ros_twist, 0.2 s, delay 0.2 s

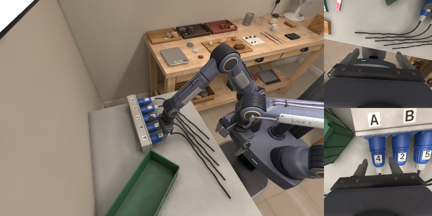R 543 -307 96, 19 -3 -98, -13 -99 0, 62. L 375 -43 316, 0 0 -100, 0 -100 0, 110. Camera 765 100 906, -30 -55 -78, -89 45 2

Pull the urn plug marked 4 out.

right_twist: {linear: {x: 0.002, y: 0.002, z: -0.084}, angular: {x: 0.00, y: 0.00, z: 0.00}}
right_gripper: {position: 0.062}
left_twist: {linear: {x: 0.000, y: 0.000, z: 0.000}, angular: {x: 0.00, y: 0.00, z: 0.00}}
left_gripper: {position: 0.110}
